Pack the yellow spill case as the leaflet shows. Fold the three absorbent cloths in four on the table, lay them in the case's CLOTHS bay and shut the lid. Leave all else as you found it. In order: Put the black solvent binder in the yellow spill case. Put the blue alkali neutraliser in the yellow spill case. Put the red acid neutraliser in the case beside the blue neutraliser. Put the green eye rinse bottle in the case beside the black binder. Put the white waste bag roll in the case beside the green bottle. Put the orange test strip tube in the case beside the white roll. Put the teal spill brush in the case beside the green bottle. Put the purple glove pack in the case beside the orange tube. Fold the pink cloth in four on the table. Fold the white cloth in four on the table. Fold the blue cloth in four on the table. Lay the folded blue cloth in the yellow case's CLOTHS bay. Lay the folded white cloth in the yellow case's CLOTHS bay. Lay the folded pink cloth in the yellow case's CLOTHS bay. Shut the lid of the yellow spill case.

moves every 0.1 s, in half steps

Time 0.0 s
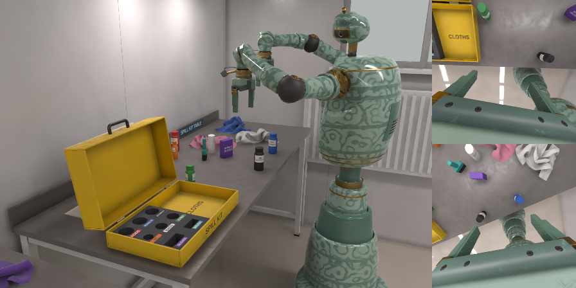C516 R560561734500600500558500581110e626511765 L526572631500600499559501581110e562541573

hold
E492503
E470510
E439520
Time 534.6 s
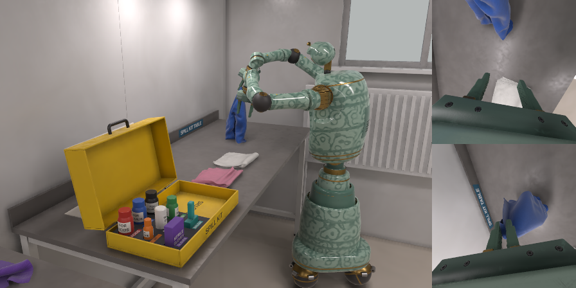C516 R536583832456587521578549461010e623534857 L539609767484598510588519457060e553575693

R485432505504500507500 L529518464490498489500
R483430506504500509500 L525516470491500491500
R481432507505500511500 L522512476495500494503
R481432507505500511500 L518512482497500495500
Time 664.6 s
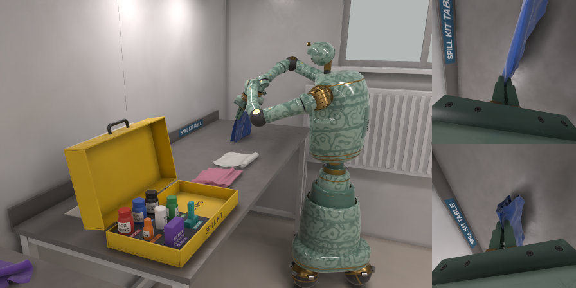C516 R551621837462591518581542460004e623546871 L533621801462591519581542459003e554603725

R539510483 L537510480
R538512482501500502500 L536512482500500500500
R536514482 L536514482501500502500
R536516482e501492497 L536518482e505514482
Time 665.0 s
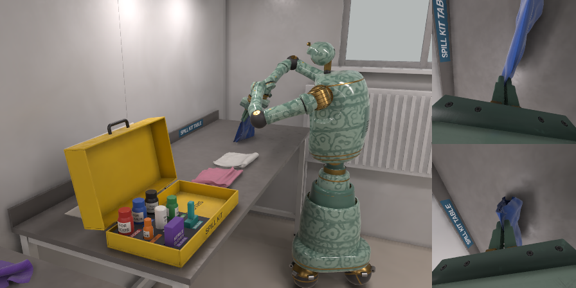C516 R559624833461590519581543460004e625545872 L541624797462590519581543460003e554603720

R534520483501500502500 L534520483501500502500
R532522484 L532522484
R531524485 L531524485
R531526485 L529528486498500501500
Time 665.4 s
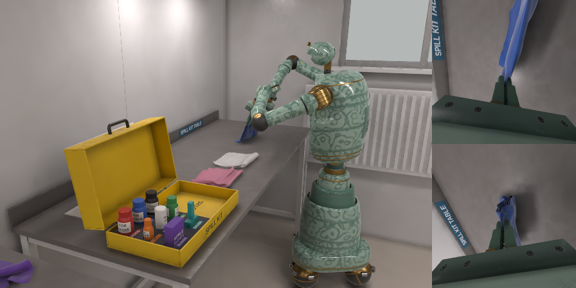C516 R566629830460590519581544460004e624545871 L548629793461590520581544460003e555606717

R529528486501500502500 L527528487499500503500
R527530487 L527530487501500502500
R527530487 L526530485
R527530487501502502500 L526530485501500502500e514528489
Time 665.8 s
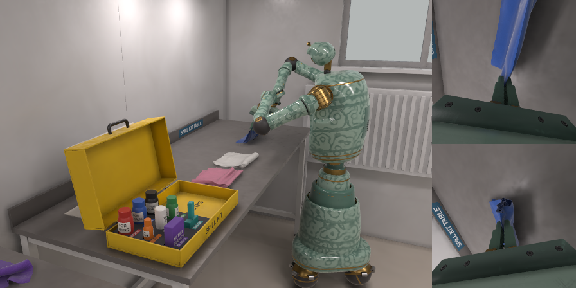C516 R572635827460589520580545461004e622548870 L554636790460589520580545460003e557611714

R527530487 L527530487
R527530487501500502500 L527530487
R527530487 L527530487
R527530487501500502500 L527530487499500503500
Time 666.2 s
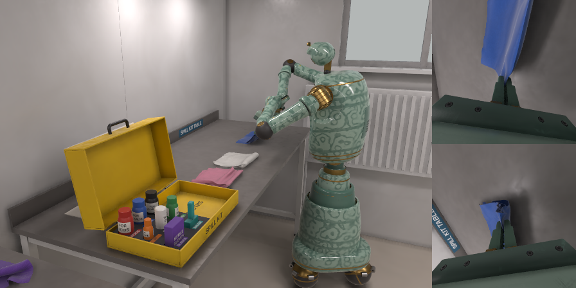C516 R577642824459589520579546461004e619551869 L559642788459589520580546461003e560616711

R529530486 L527530487
R529530486 L527530487
R528528484 L529530486
R529528486 L529528486
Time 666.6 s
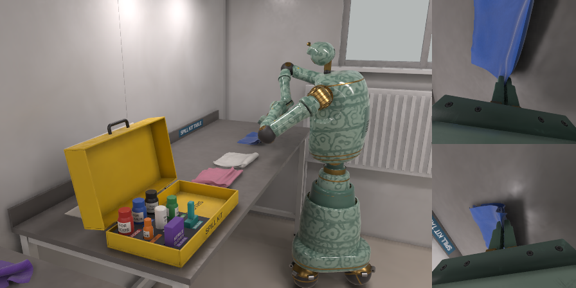C516 R583649821458588521579547461004e616556866 L565649785458589520579546461003e563620709

R525524488 L525524488
R522520489 L522520489e519522489
R516516492 L518516491e517518489
R513512494 L513510494e510510493
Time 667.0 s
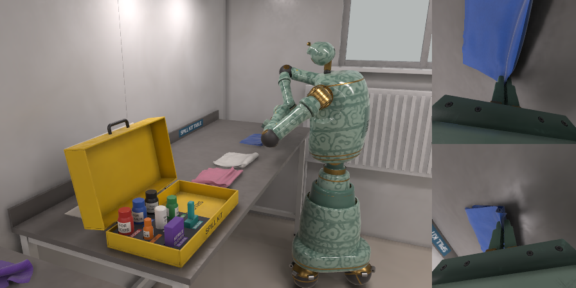C516 R588653819458588521579547461004e614559863 L570653782458589520580546461003e567624707

R507506496 L507506496e503504496
hold
hold
L500498500
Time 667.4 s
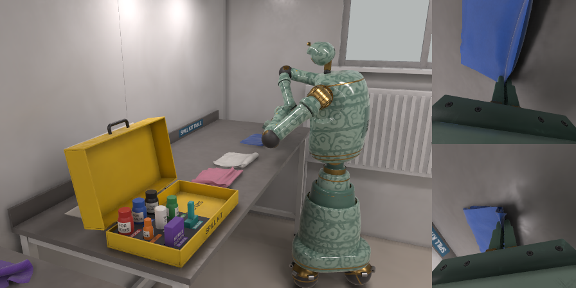C516 R589654818458588521579547461004e613560863 L571654782458589520580546461003e567625706

R502498499501500502520 L500498500501500502521
hold
R500498500500500500500
hold
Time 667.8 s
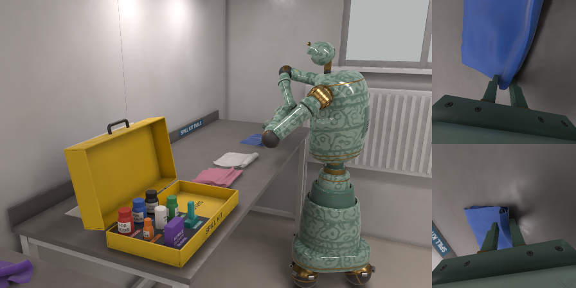C516 R589654818458588521579547461024e613560863 L571654782458588521579547461024e567625706

hold
hold
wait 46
R505494497498500496500 L505494497497500495500
R509488496496500491503 L509488496496500491503
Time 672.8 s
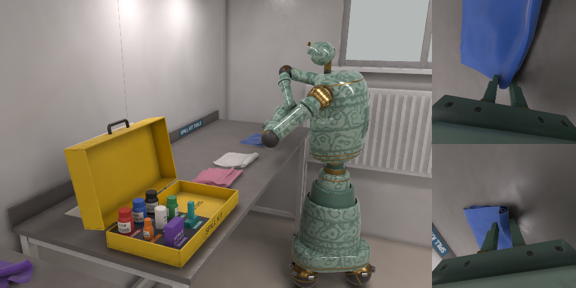C516 R589653818460589520580545461024e614560863 L571653782460590520580544460024e567625706

R513482496493500486500 L513480496494500487500
R515478495491500482503 L515476495492500484500
R517476494490500480500 L515474495490500480500
R515474495489500481520 L514474493489500478521
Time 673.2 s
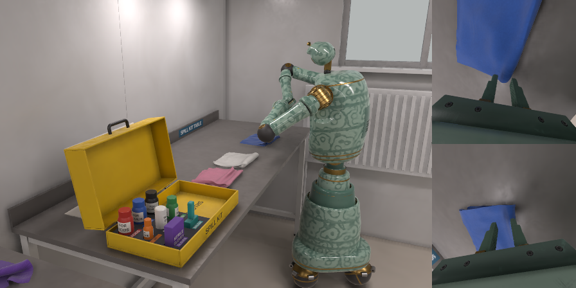C516 R592649817472595514585531458043e617557868 L574649780472595514585532458042e562618709

R511476499490500480500 L512476497491500478500
R507478501490500480514 L507478501490500480514
R505482502491500482500 L503482501491500482500
R504486503492500484508 L503484501492500484507
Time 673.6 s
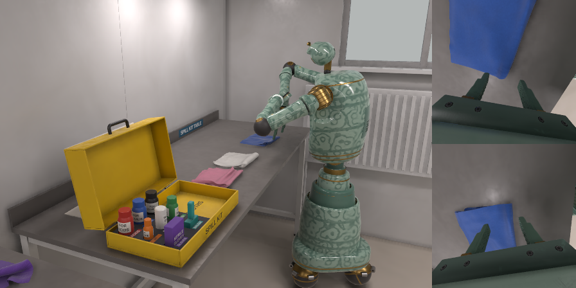C516 R594644817485599507588516456071e621555873 L576645780486599507588516456070e557611712

R502490504494500487500 L503488501494500487500
R501492502496500491500 L501490502496500491500
R503494501
hold
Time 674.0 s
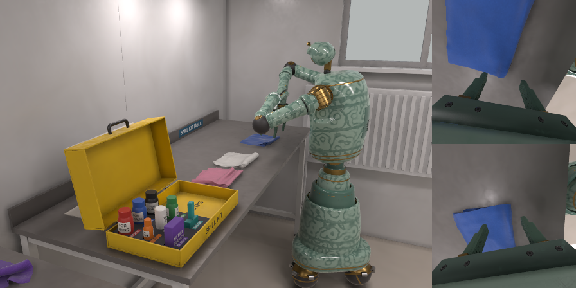C516 R594643817491599504589510456070e623555875 L576643781491599505589510456069e556608713

hold
R500500500
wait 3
L501500497
hold
hold
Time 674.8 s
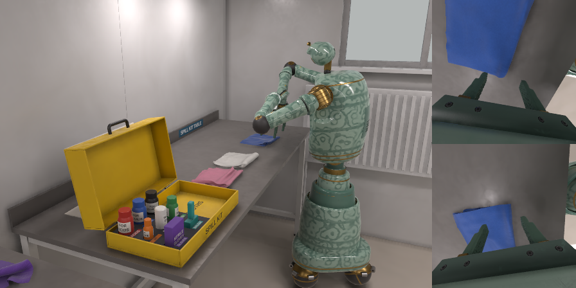C516 R594643817491599505589510456070e623555875 L576643780491599505589510456069e556608712

hold
R503504501499500498500 L501504502499500498500
R503510501498502496500 L500510504498502496500
R503518501498502496500 L500516509498502496500e510522506
R504522503497502495500 L498520510497502495500
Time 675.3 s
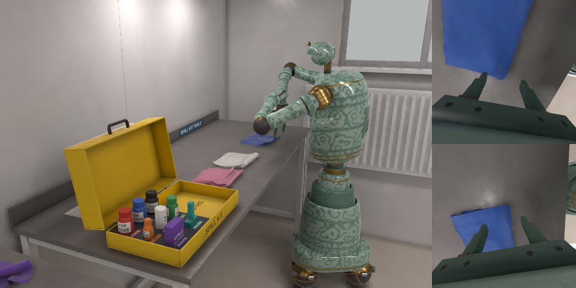C516 R594645818493600504589508455070e622557875 L575645781493600504589508455069e557610713

R505522502495504494500 L500522509496504493500
R505524502496504495500 L500524509497504495500
R503526501498502496500 L501524506
R500526500 L501526502
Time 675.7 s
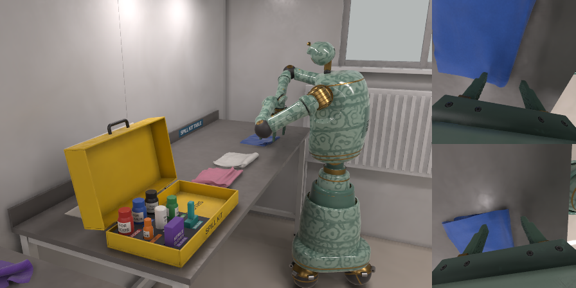C516 R595651818497600501588503453070e622561876 L575651783497600502588504453069e560615715

R500522500 L500522500500500500500
R500518500 L500518500
R500514500 L500514500
R500510500 L500510500
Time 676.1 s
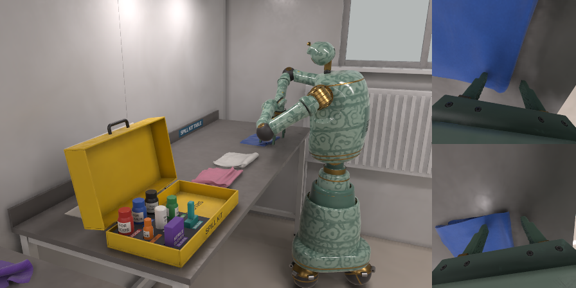C516 R595655818497600501588503453070e621564875 L575655783497600502588503453069e562618714

L500504500
hold
hold
hold
R502502499 L502502499
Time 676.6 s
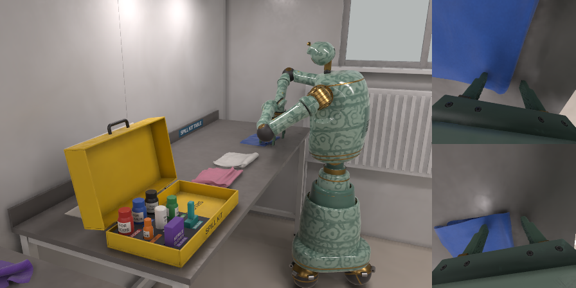C516 R595656818497600501588503453070e621565875 L575656783497600502588504453069e562619714

R502504499 L502504499
R502504499 L500504500
R500504500 L500504500
R500504500 L500504500
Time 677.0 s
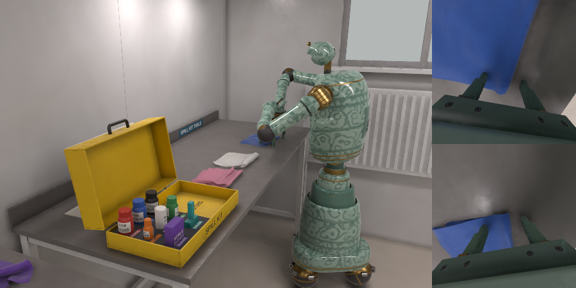C516 R595657818497600501588503453070e621566875 L575657783497600502588504453069e563620714

R500504500 L502504499
R500504500 L502504499
R502504499 L500504500
R502504499 L500504500
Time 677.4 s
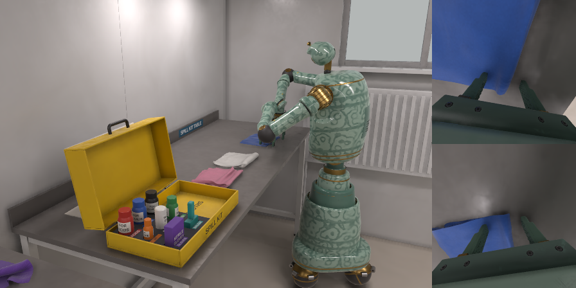C516 R595658818497600502588504453070e620566875 L575658783497600502588504453069e563620714

R500504500 L500506500
R500504500
L500504500
hold
hold
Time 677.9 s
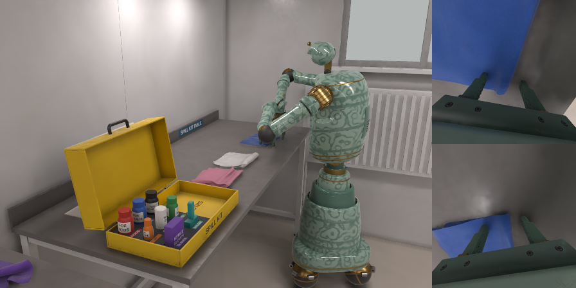C516 R595658818496600502588504453070e620566875 L575658783496600502588504453069e563621714

R498504501499500498495 L498504501499500498496
R496504502499500498490 L496504502499500498490
R495504503 L496504502
R496504502497500499495 L496504502500500500496
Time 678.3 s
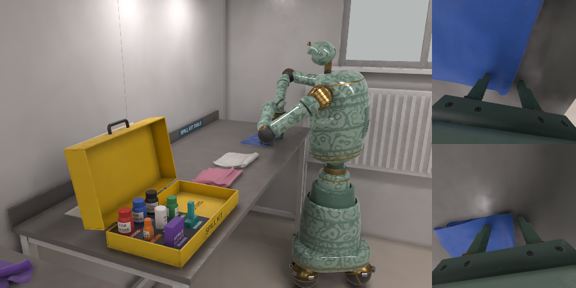C516 R594658819496600502588504453055e620566875 L574657784496600502588504453055e563621714

R495504504 L495504503
R495504504500500500495 L495504503499500498495
R495504503 L495504503
R495504503499500498495 L495504503499500498495
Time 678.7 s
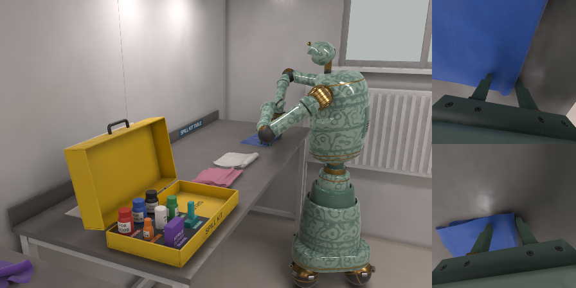C516 R593658819496600502588504453045e620566875 L573657784496600502588504453045e563621714

R493504504 L495504503
R495504504499500498495 L495504503497500499496
R495504503 L495504503
R495504503500500500495 L494504501500500500495
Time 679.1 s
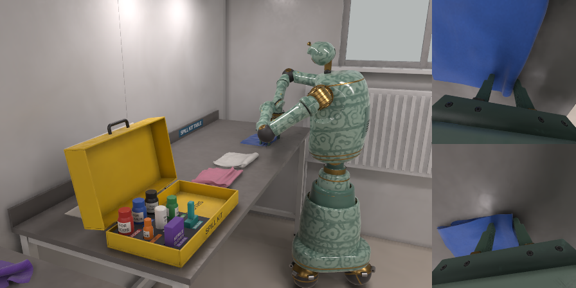C516 R592658820496600502588504453035e620566875 L572657785496600502588504452036e563620715

R495504503 L494504501
R495504504499500498495 L494504501499500498495
R495506504 L495504503
R495506504498500501495 L495506503500498500495
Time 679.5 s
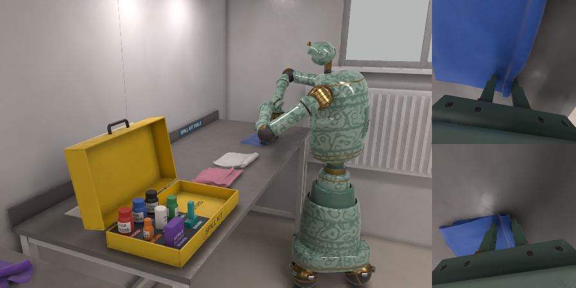C516 R591658820496600502588504453025e620566875 L571657786497600502588504452026e563620715

R495504503 L495506503
R495506503499500498495 L494506501497500499494
R493506504 L492506502
R495506504500500500495 L494506501499500498495
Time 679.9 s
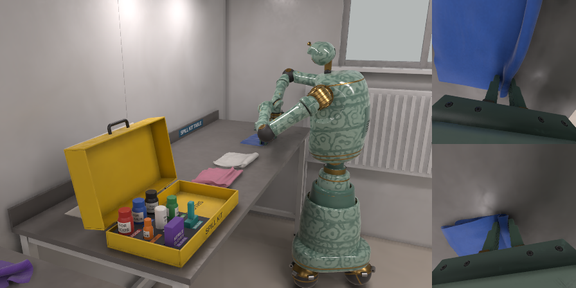C516 R590658821497600502588504453017e621566875 L570657786497600502588504453015e563620716

R495506504 L495506503500500500500
R495506504500500500492 L495506503500500500492
R493506504499500498492 L493506504500500500492
R493506504499500498494 L494506501499500498495
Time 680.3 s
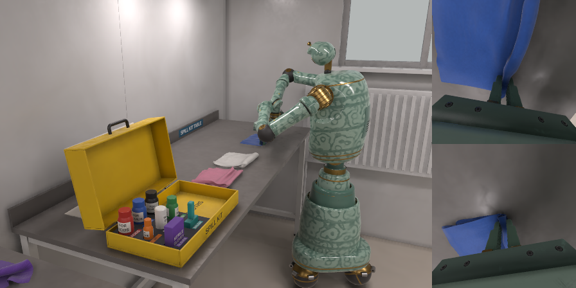C516 R589658821497600502588503452011e621566875 L569657787497600502588504453010e563620716

R495506503500500500494 L496506500497500499495
R499506503500500500494 L497506499498500501495
R499506503
hold
R500500500 L500500500500500500500
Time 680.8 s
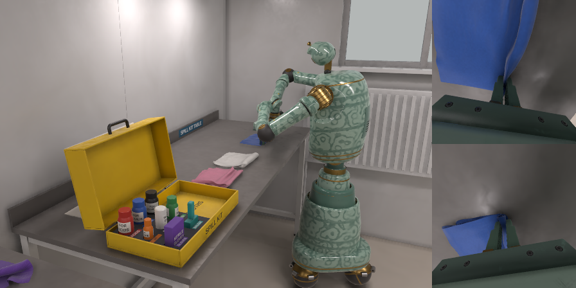C516 R588658822497600502588504452011e621566875 L568657787497600502588504453005e563620716

hold
L500502500500500500490
hold
hold
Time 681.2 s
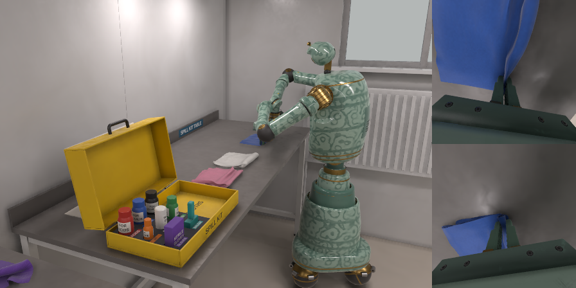C516 R588657822497600502588503452011e621566875 L568657787497600502588504453005e563620716

R500500500 L500500500
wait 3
R500500500500500500510 L500500500500500500510
R500500500500500500505
hold
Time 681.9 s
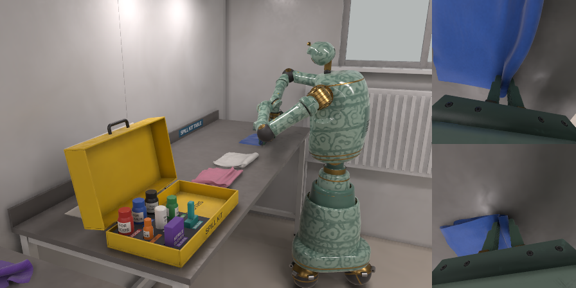C516 R588657822497600502588503452021e621566875 L568657787497600502588504453015e563620716

hold
L502500499
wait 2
R502500499
hold
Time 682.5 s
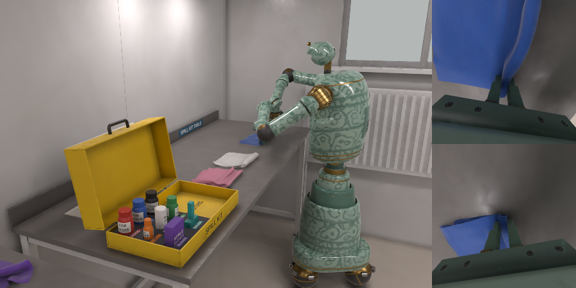C516 R588657822497600502588503453016e621566875 L568657787497600502588504453015e563620716

hold
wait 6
R500500500500500500492 L500500500500500500493
R500500500500500500492 L500500500500500500493
R502500499500500500493
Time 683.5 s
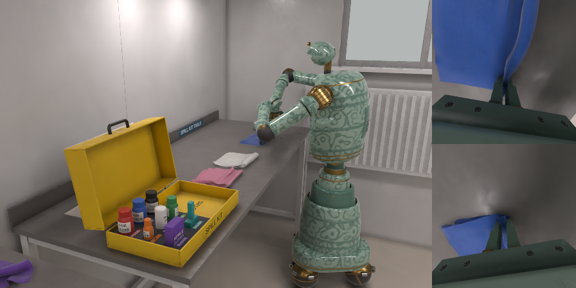C516 R588657822497600502588503453012e621566875 L568657787497600502588504453007e563620716

R502500499500500500494
R500500500500500500494
R500500500500500500495
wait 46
L502500499500500500508
hold
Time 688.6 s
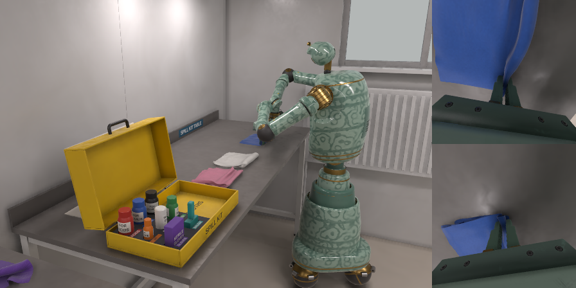C516 R588657822497600502588503453011e621566875 L568657787497600502588504453015e563620716

hold
L500500500
L500500500500500500493
L500500500500500500493
L500500500500500500495
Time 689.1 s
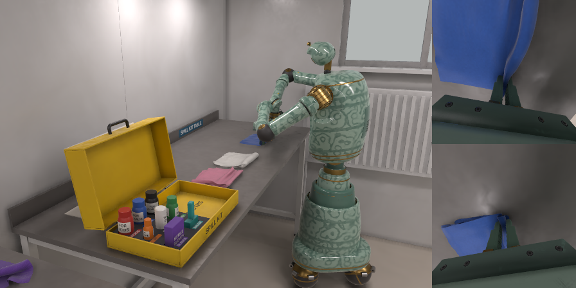C516 R588657822497600502588503453011e621566875 L568657787497600502588504453007e563620716

hold
hold
L502500499
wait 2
R502504499499500498510
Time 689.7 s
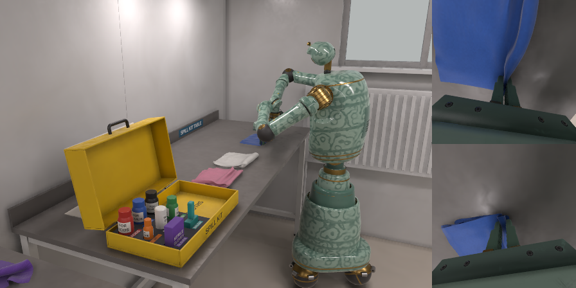C516 R588657822497600502588503453014e621566875 L568657787497600502588504453005e563620716

R503508501497500495505
R500506500493500490500
R502504499490500485500
R503504501491500482500
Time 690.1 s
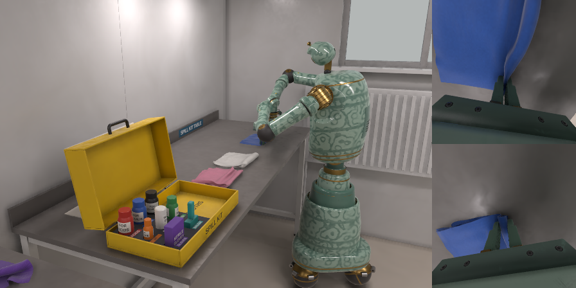C516 R588657822505600497588494453016e621567876 L569657787497600502588504453005e563620716

R502504499490500480500
R504504498489500478500
R504504500489500478500
R504504498488500479500
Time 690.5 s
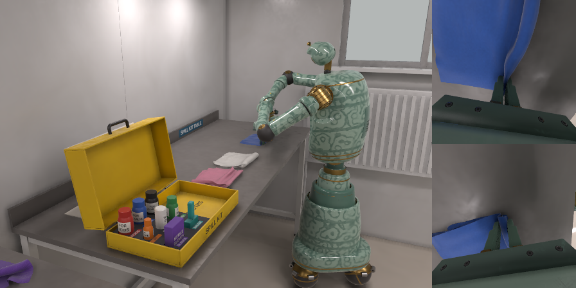C516 R588657822519598490586478454016e620570876 L568657787497600502588504453005e563620716

R504504498489500481500
R504504500491500482500
R504506500492500484500
R504506498494500487500
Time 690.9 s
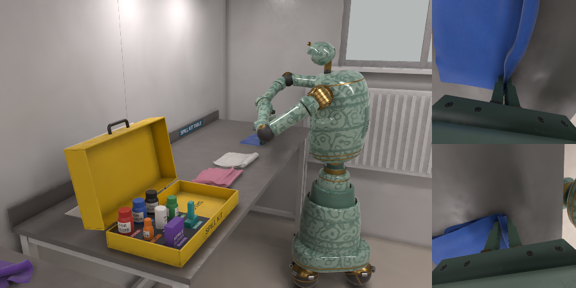C516 R588656822530594484583466455015e619572875 L568657787497600502588504453005e563620716

R504506498496500491500
hold
hold
hold
R504508500499500498492
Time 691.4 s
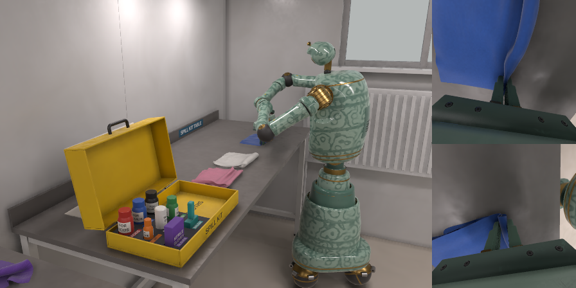C516 R588656822533593484582463456015e619573874 L568657787497600502588504453005e563620716

R504508500499500498492
R504508498499500498493
R502504499
hold
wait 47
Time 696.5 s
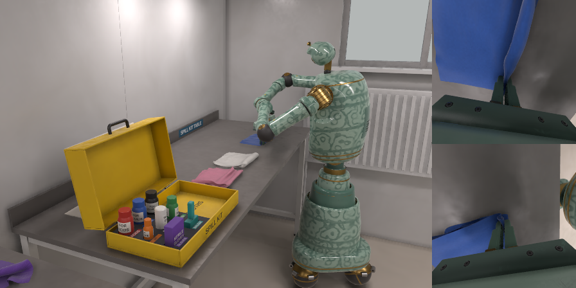C516 R588656822533593483582463456005e619573874 L568657787497600502588504453005e563620716

R504504498502500504504
R507502496504500507518
R507502496506500513500
R510504497507500514514
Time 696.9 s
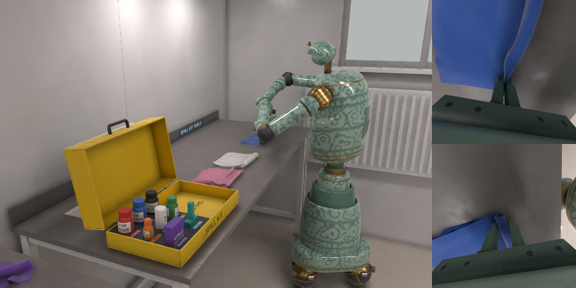C516 R589656821528595486584468455023e619572875 L569657787497600502588504453005e563620716

R512500497505500515500
R511502495506500517510
R513500494508500516500
R513500494508500516509
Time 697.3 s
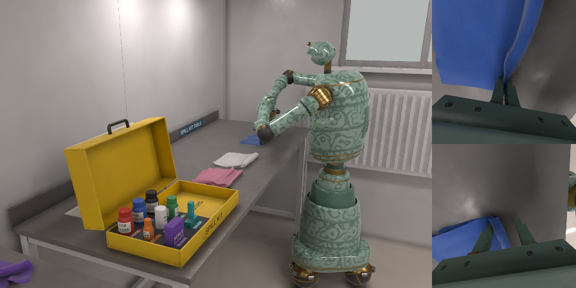C516 R592656820517598491587481454047e621569876 L568657787497600502588504453005e563620716

R513496494508500516500
R513496494508500516510
R511498495508500516500
R509498496508500516500
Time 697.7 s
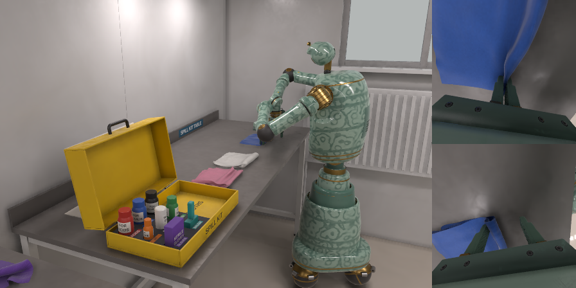C516 R594655819504600497588495453066e621566876 L568657787497600502588504453005e563620716

R507502496508500516500
R504506498507500514500
R500506500505500511500
R500504500504500507500
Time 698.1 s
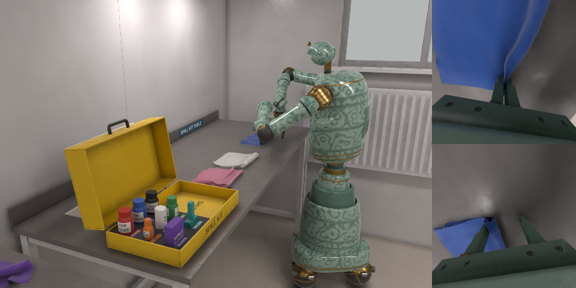C516 R595656819494600502588507453066e621564875 L568657787497600502588504453005e563620716

hold
R500500500501500502500
hold
hold
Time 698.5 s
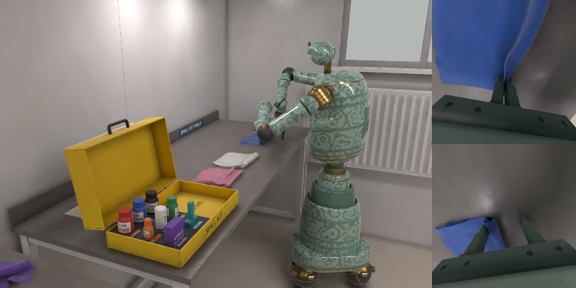C516 R595657819492600503588509453066e620564875 L568657787497600502588504453005e563620716

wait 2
R500504500
hold
R500504500
R502504499
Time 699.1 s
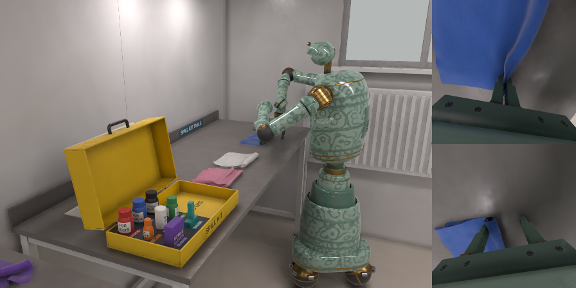C516 R595657819492600503588509453066e620565875 L568657787497600502588504453005e563620716

R502506499
hold
R500506500
hold
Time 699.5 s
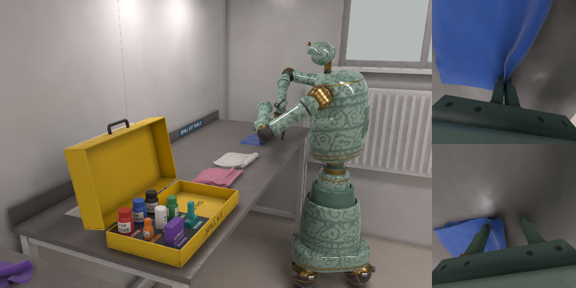C516 R595658819492600503588508453066e620565875 L568657787497600502588504453005e563620716

R502504499
hold
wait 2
R498504501501500502495
R496504502500500500490
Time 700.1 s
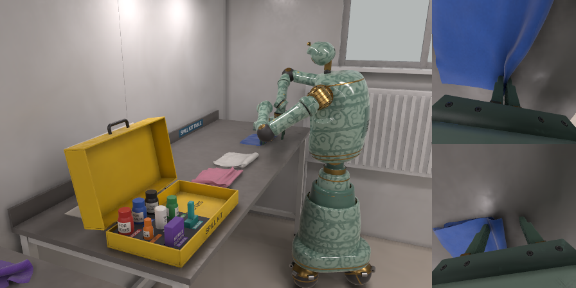C516 R595658819492600503588508453061e620565875 L569657787497600502588504453005e563620716

R495504503
R493504504501500502495
R491504504
R493504504501500502494
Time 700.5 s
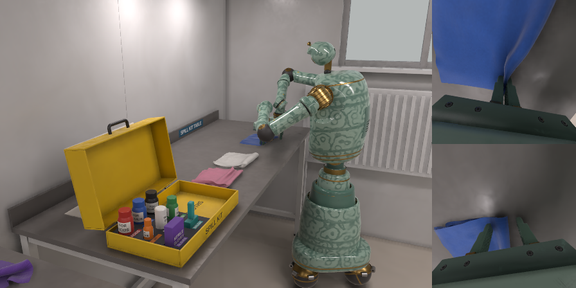C516 R594658819493600504588508454052e620565875 L569657787497600502588504453005e563620716

R491504504
R494504505501500502494
R492504506
R494502505502500504495
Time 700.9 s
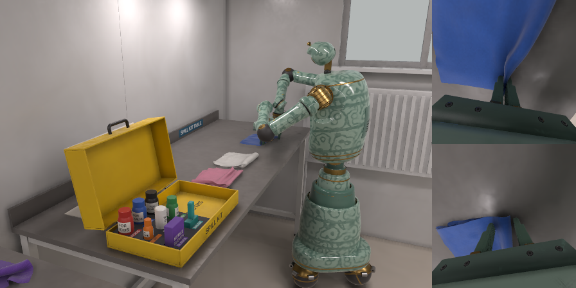C516 R592658820492600504588508454040e620565875 L569657787497600502588504453005e563620716

R492504506
R495504503501500502494
R493504504
R493504504499500503495
